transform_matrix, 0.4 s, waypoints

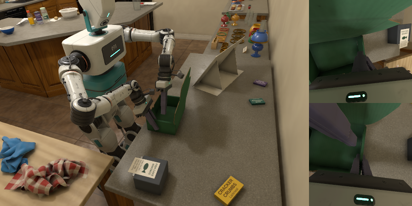R 429 -158 36, 45 1 -89, 4 -100 0, 9. L 461 -124 119, 5 -35 -93, 4 -93 35, 0. Base. Camera 762 -895 781, -33 74 -59, 93 37 -7
right matrix: 0.891 0.037 0.452 0.429 0.034 -0.999 0.013 -0.158 0.452 0.003 -0.892 0.036; gripper: 0.009
left matrix: 0.998 0.039 0.051 0.461 0.055 -0.934 -0.352 -0.124 0.034 0.354 -0.935 0.119; gripper: 0.000
base: 0.000 0.000 0.000

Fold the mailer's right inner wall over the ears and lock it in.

right matrix: 0.896 0.036 0.442 0.429 0.032 -0.999 0.017 -0.158 0.442 -0.001 -0.897 0.031; gripper: 0.008
left matrix: 0.998 0.038 0.050 0.467 0.054 -0.927 -0.372 -0.147 0.032 0.374 -0.927 0.072
